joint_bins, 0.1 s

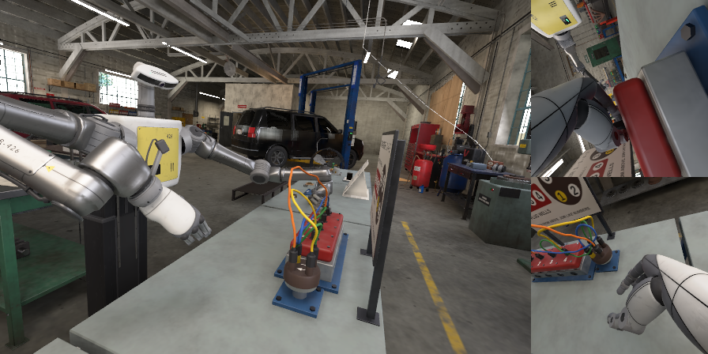R joints 76 100 -97 107 -35 37 -162, 522 -316 225, -24 77 -59, 90 -4 -42, 22, tips 14 24 134, 17 78 135, 7 47 80, -11 43 71. L joints 49 43 -11 46 123 -97 -161, 744 314 127, 63 -73 -27, 74 66 -7, 7, tips 16 -34 134, 17 -65 136, 7 -48 67, -11 -47 60. Torso joints 739. Base. Camera 871 -805 461, -34 92 -18, 93 36 8

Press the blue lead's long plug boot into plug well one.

128 128 128 128 128 128 128 55 128 128 128 128 128 128 128 128 128 128 128 128 128 127 129 125 128 127 125 0 127 128 128 128 128 128 128 128 128 128 128 128 128 128 128 128
